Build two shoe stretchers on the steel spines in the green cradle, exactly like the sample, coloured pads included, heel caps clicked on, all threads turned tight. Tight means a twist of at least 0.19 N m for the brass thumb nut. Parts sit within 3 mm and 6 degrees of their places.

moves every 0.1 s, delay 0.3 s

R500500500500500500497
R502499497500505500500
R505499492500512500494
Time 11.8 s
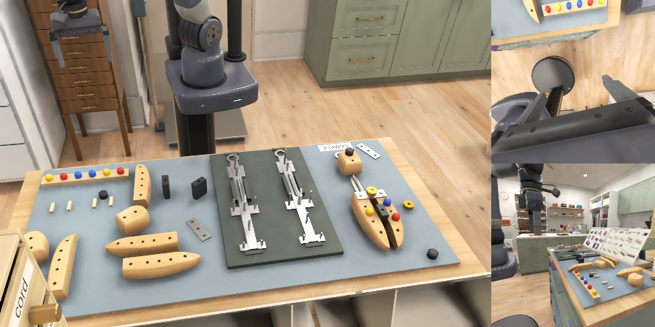C540 R397630504501600500405501469110e452548564

R510499485500523500500
R515499478500535500491
R519499472500543500500
R522499468500550500491
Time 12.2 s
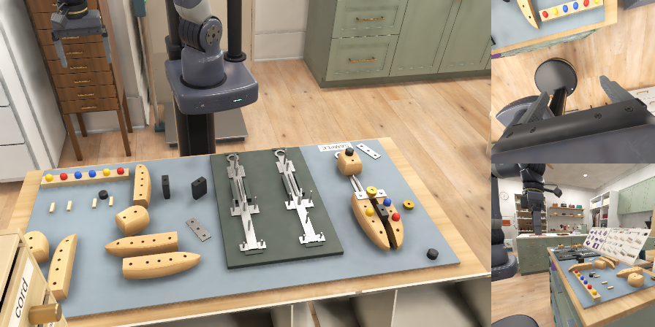C540 R399629501501600501401501487101e452548563

R523500467500554500500
R523501466499555500492
R523503465499555500500
R523505465499556500492
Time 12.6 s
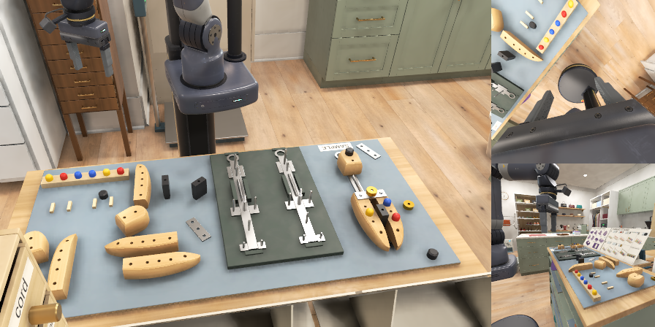C540 R407629489500600501412500547083e452549559

R522509466500554500500
R523513466500554500491
R523518465499555500500
R523521466499555500497
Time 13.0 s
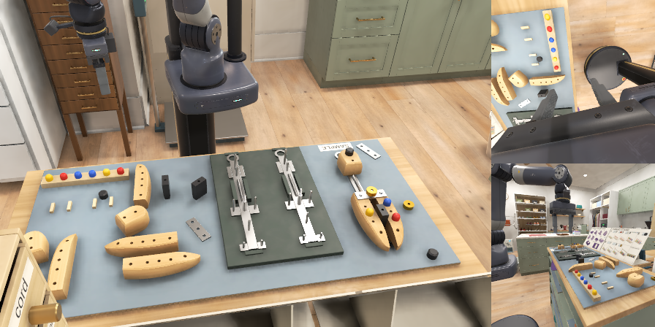C540 R416631474500600501474499597067e452552550

R522528467499555500500
R522535467499554500500
R520542469499549500500
R518547473499543500500
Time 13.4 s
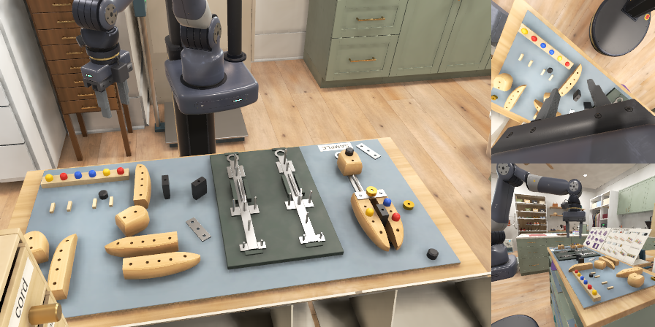C540 R426640459500600501553499585056e452557538

R514551480499534500500
R509549487499523500500
R505541493499513500500
R502529497500506500500
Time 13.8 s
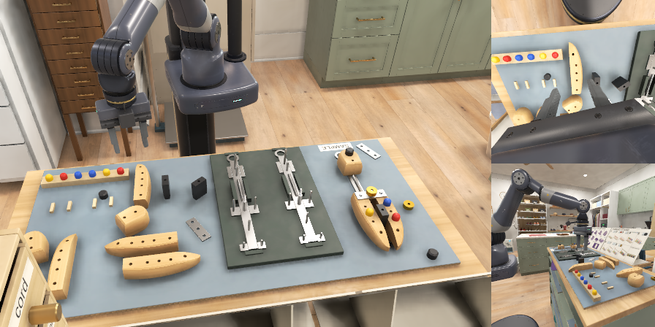C540 R435659446500600501595500531056e453566523

R501517500
hold
R500500502
hold
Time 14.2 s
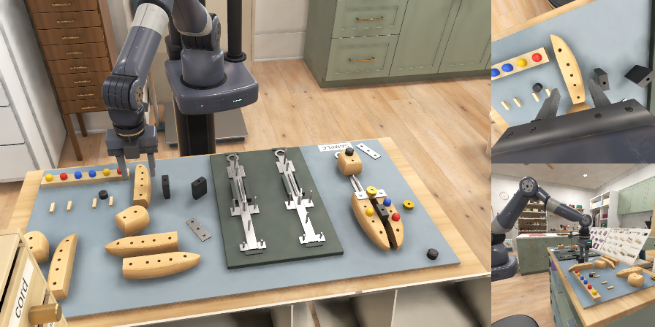C540 R437676443500600501599500514056e453574514

hold
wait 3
R500499502
hold
hold
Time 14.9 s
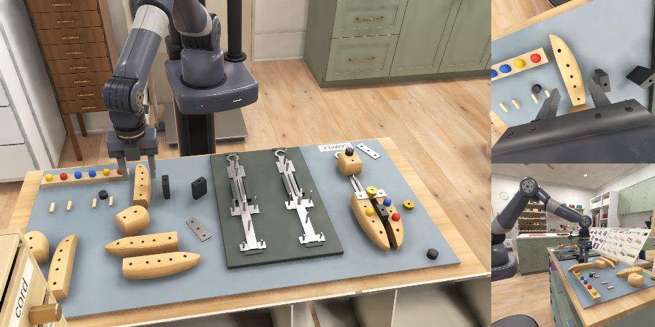C540 R437676443500600501599500514056e453574514

hold
R501505501
R502511502
R502515502
R501517502
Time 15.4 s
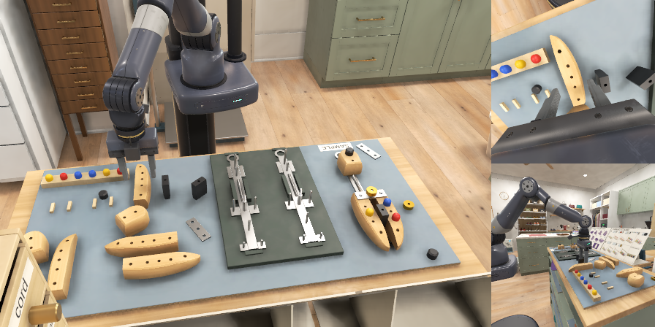C540 R437677443500600501599500514056e453574514

R500516501499500500500
R499514501
R499508501
hold
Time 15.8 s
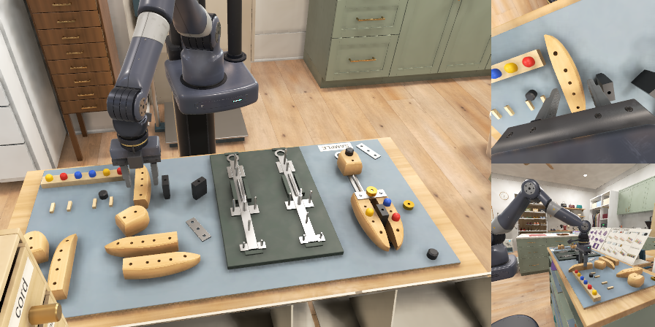C540 R437683444500600501599500514056e452576513

hold
R500499501500500500475
hold
hold
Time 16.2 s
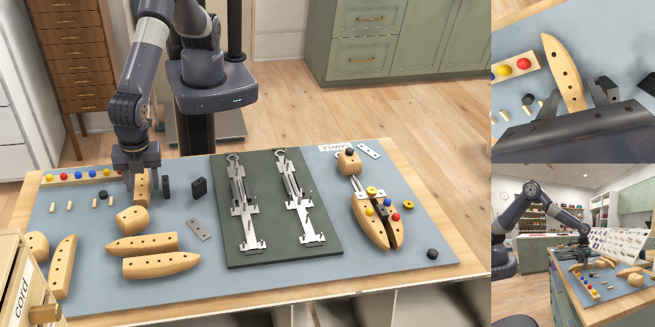C540 R437686444500600501599500514056e452578511

hold
hold
hold
hold
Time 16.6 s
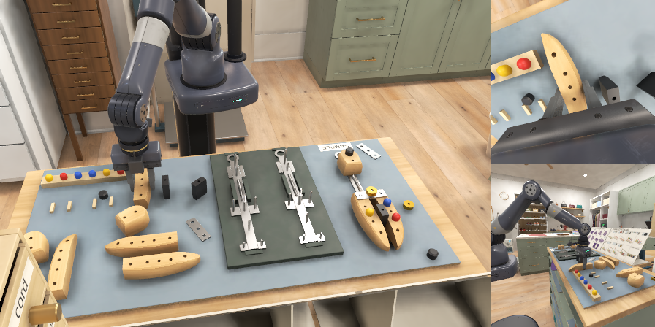C540 R437686444500600501599500514037e452578511

hold
R501489500
R502476500500498500500
R505462498500491500500
R511454496500483500500
R520452491500471500500
R527458488500460500500
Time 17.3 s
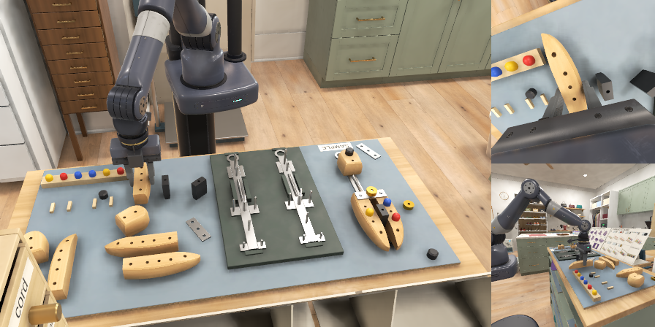C540 R438680443500600501599500517037e453576513

R532469484500451500500
R534481483500448500500
R535491483500446500500
R536496482500444500500
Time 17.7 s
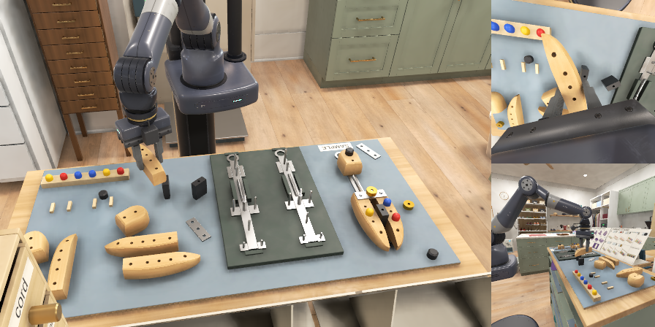C540 R449660437500600500572500570037e459571517

R536499483500445500500
R536500483500445499500
R535499483500445499500
R535499482500445500500
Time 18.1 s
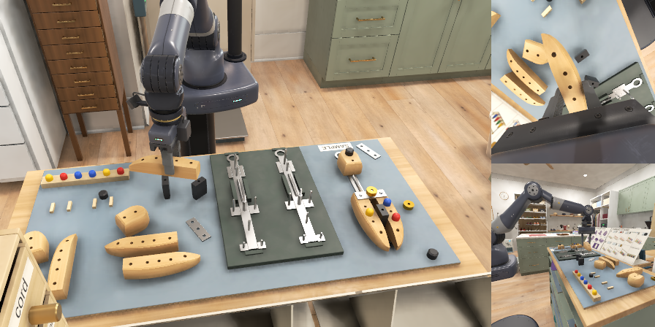C540 R465658429500600501497499600037e466576511

R535499483500446500500
R535501483500446500500
R535505483500446499500
R532511484500449499500
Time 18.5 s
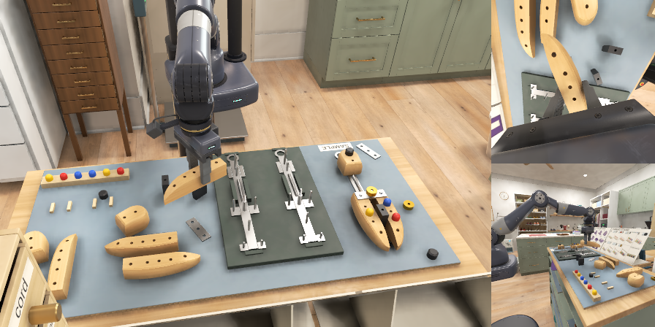C540 R478658422500600501432499573037e471582506

R526517487499459500500
R518520492499472500500
R510520496500484500500
R503518499500494500500
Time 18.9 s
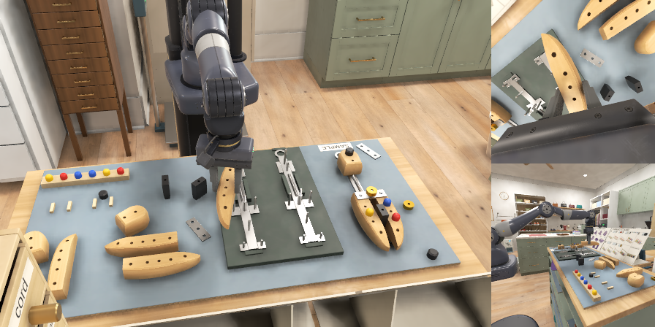C540 R494663414500600501400500499037e480599497

R499509501
R499501501
hold
hold
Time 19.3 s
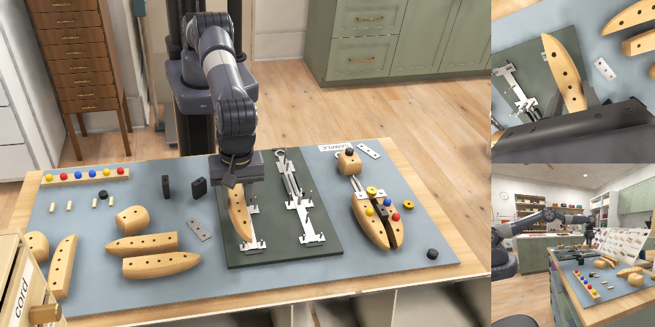C540 R497670413500600501401500484037e482604496

R499499501
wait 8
R500502501499499500500
R499505501
R499506501
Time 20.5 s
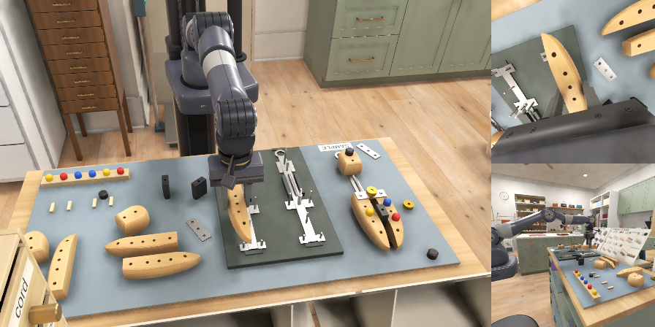C540 R497670413500600501401500485037e482604496

R499507500
R500509501
R500511501
R500512501
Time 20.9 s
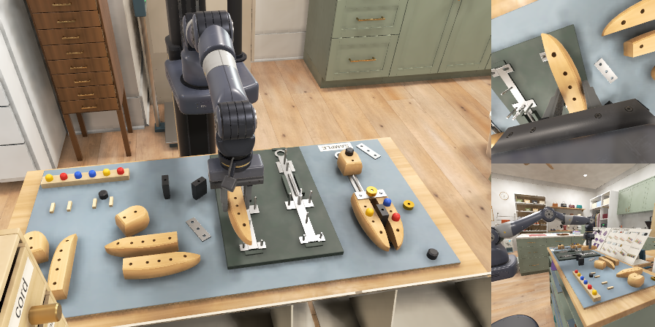C540 R496672413500600500401500484037e482604496

R499514501
R499514501
R499513501
R500508501
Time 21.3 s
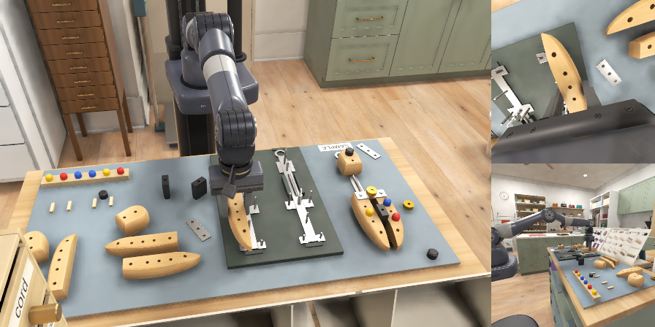C540 R497677413500600500401500484037e482605495

hold
hold
R500500501500500499510
R500500501500500499504
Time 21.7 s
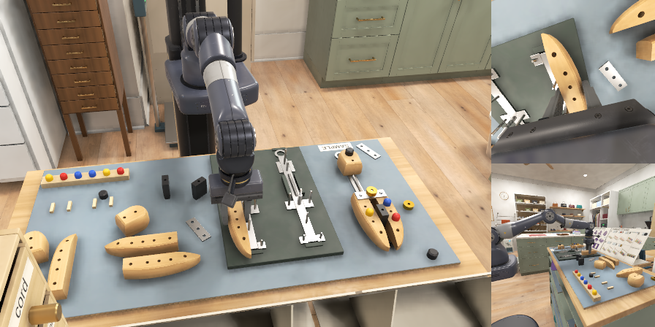C540 R496682413500600500401500484037e482606495

hold
hold
hold
hold
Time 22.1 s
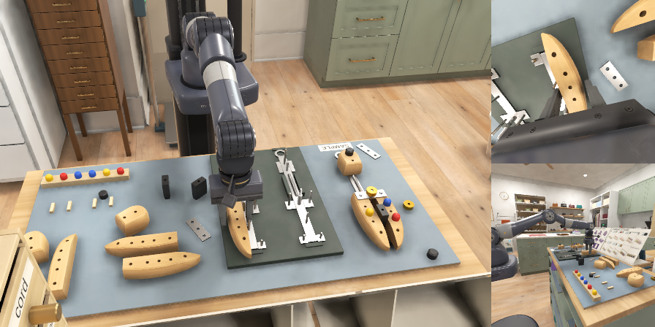C540 R497683413500600500401500484042e482606495

R499494501
R499486501
R499475501
R500466501
R500464501
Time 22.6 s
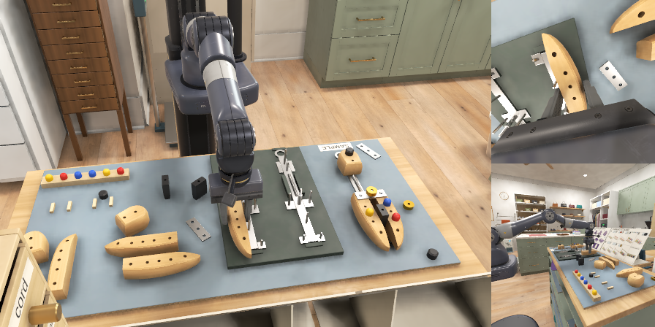C540 R497681413501600500401501484041e482606495

R499471501
R499482501
hold
R500498502
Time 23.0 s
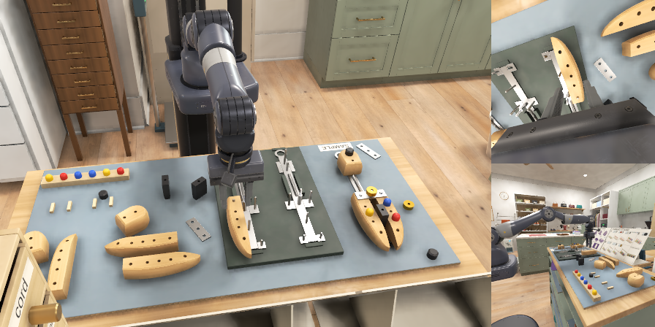C540 R497668413501600500401501484041e482603496

hold
hold
B502497500
B507487500
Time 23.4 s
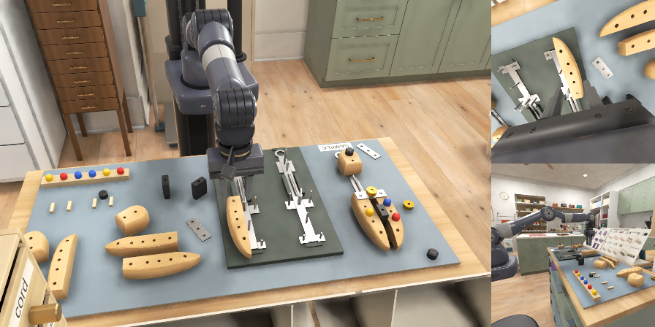C540 R497665413501600500401501484041e482602496

B514473500
B521461500
B525454500
B526451500
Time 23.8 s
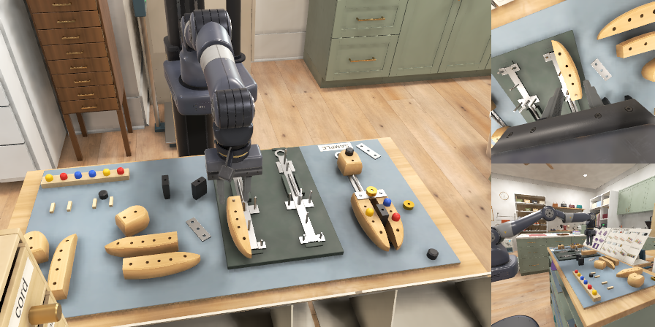C540 R493664409500600500401500484041e477602492

B525453500
B522458500
B516469500
B509483500
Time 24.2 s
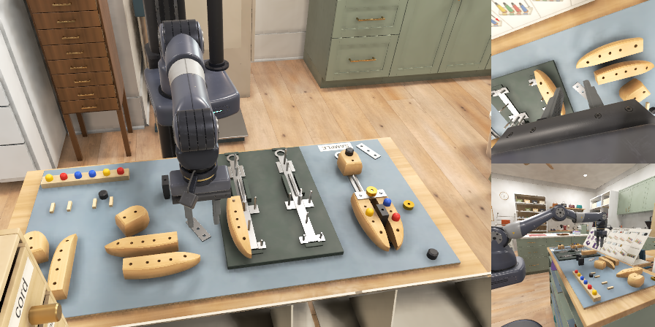C540 R478665393500600500401501484041e465602479

hold
hold
hold
hold
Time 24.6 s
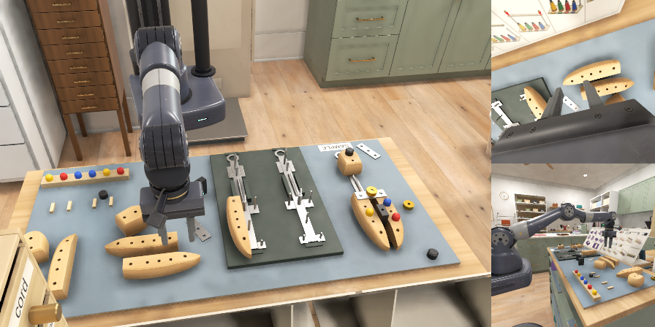C540 R469665384501600500401501484041e454602468

hold
hold
hold
R497498501500492500500
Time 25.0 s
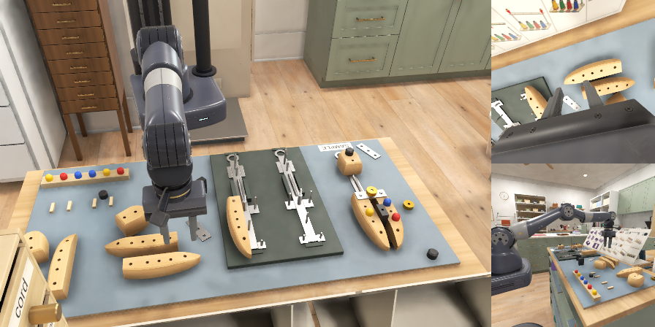C540 R470665384501600500401501484041e455602468

R493498501500483500500
R489498500500471500500
R486499500500461500503
R483501499500454500500
R481503499500449500500
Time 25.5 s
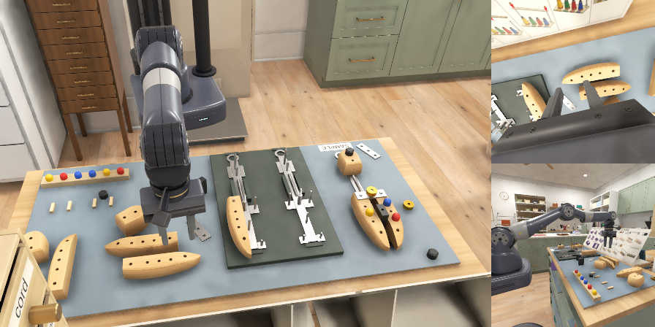C540 R468664384501600500406501466041e453602468

R481507500500449500500
R482511500499449500500
R484517499499455500500
R486521500500463501500
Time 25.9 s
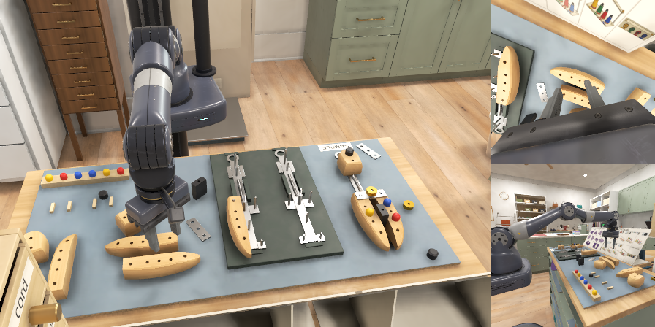C540 R461665383501600501442501419044e450602467

R491521500500476501500
R496515500499488500500
R499509501
hold
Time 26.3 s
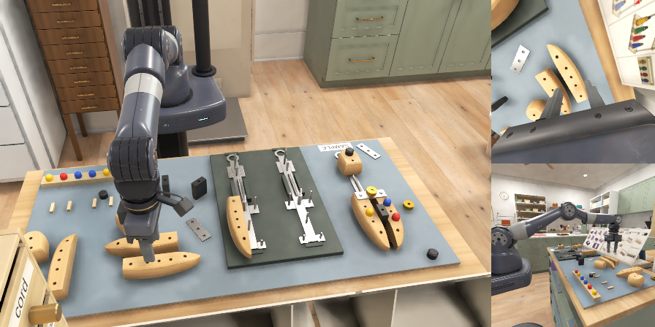C540 R454674383500600501509501400044e447603466

hold
hold
R499499501
hold
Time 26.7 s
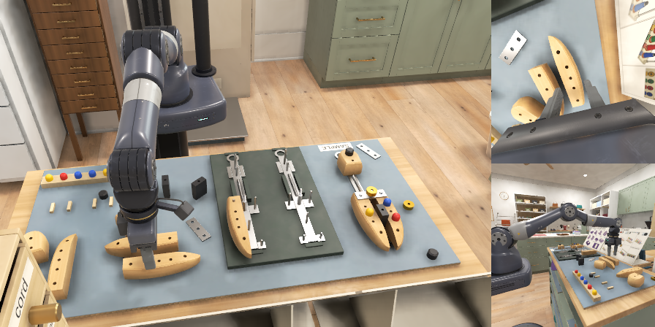C540 R453677383500600500515500401044e447603466

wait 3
R500509501
R500519501
R500523501
R500520501
R500512501
hold
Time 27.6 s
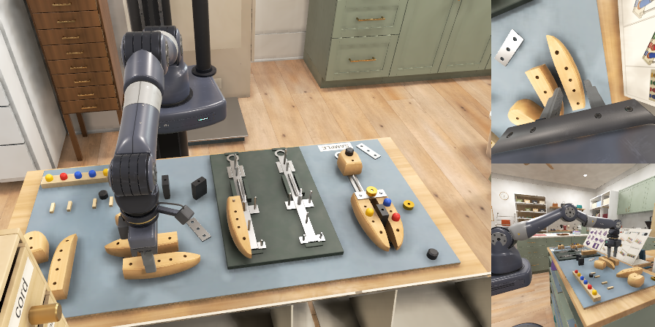C540 R453681383500600501515501401044e447604466

hold
R500499502500500500487
hold
hold
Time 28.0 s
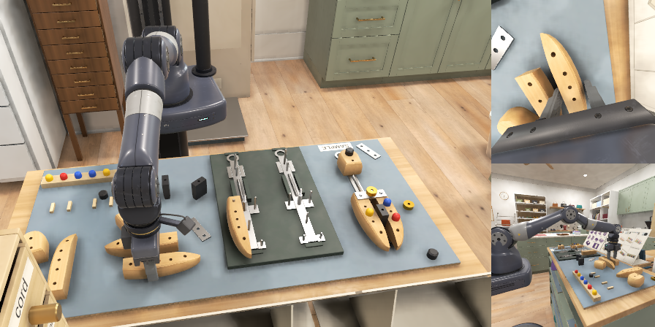C540 R454687383500600500515500401044e447606465

hold
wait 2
R499489500
R500478501
R504468503500502500500
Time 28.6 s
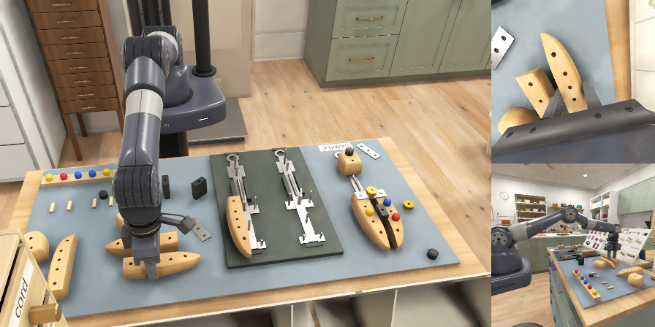C540 R454687383500600501515500401037e447606465

R511464506500506500500
R524465512500514500500
R538467519500522500500
R548472524500528500500
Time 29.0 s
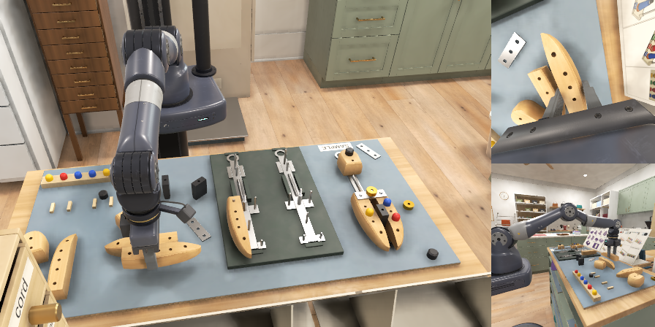C540 R456675384500600501511501401037e448601467

R551477525500531500500
R554483526501532499500
R555487527501533499500
R555491527500533500500
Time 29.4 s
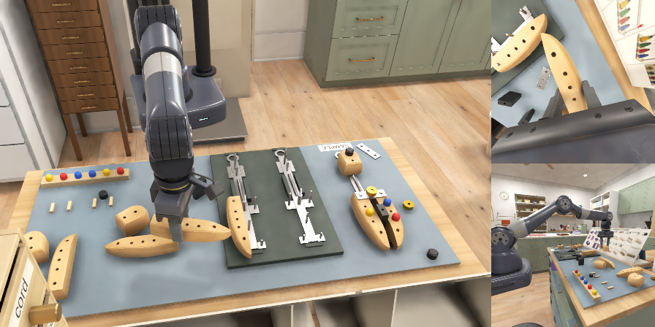C540 R472664391500600500478500402037e454592473

R555493527500533500500
R556495528500534499500
R554499527500534499500
R554503526500533500500
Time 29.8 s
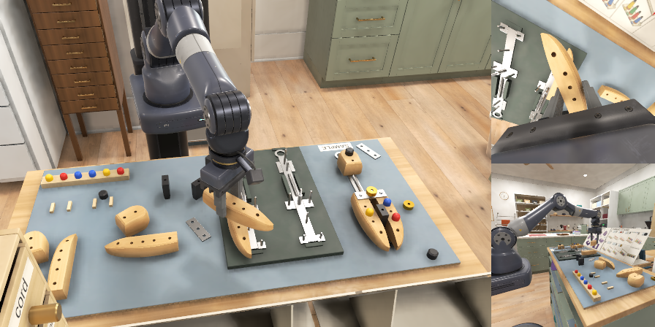C540 R500659404499600501430500429037e468585481

R549508524500530500500
R536516518500523499500
R524522512500515499500
R512523507500508499500
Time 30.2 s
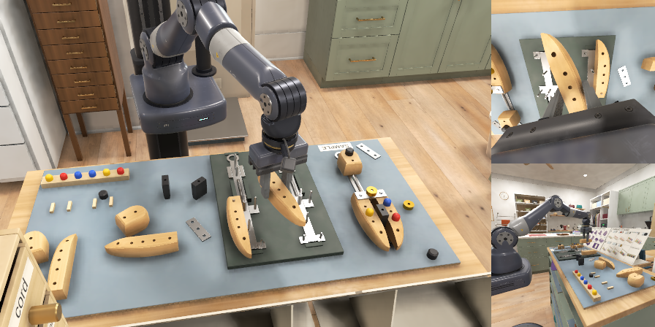C540 R523661415499600501405499470037e480587486

R503518503
R499509501
R499502500500500500500
hold
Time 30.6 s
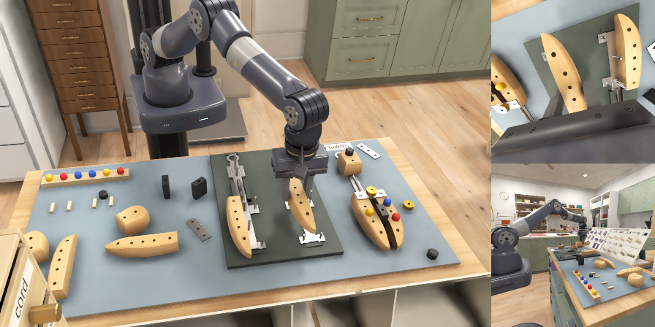C540 R530670418500600501401500484037e484590486

hold
R498499501
hold
hold
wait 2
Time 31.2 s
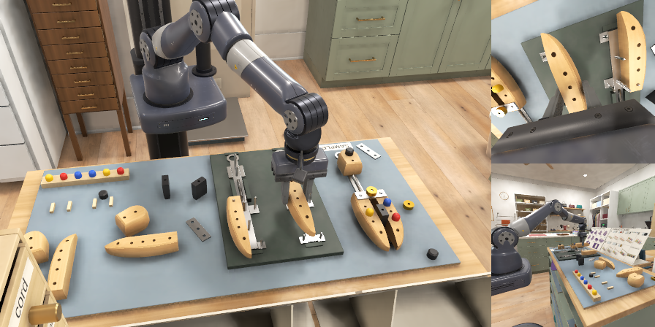C540 R530671418500600501401500484037e484591486

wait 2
R499500500
R499502500
R499504501
R499505501
R499507501
R499510500
R499513500
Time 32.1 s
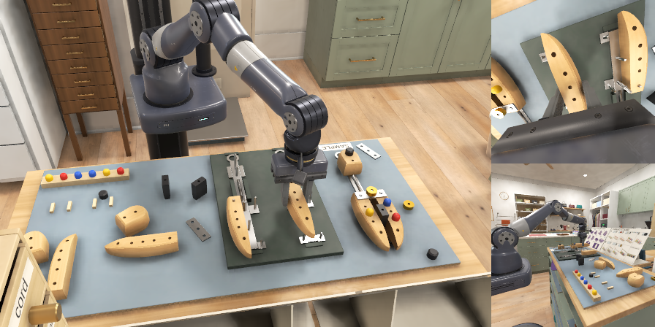C540 R530673418500600501401500484037e484591486

R499514501
R499514501
R499513501
R499507501
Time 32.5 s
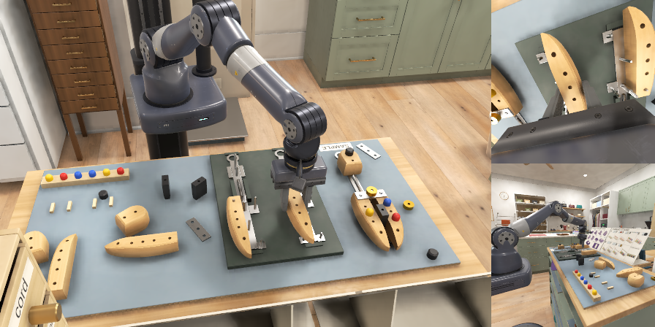C540 R530678418500600501401500484037e485593485

hold
R499500500
hold
R499500500500500500510
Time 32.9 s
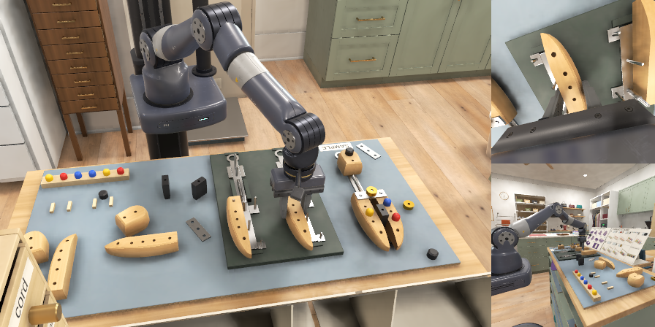C540 R530683418500600501401500484037e485595484

R499500500500500500504
hold
hold
hold
R499499501
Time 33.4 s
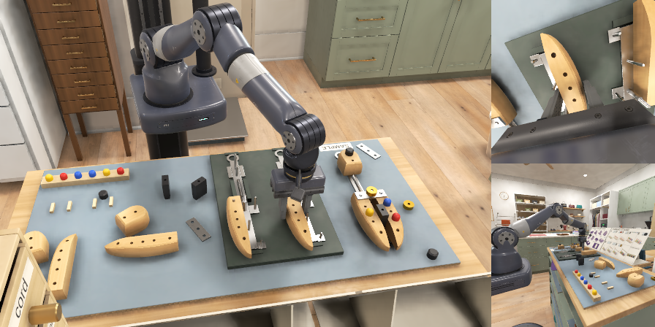C540 R530683418499600501401500484041e485595484

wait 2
R499488501
R498477501500501500500
R495471500500503500500
R489470497500507500500
R476473493500517500500
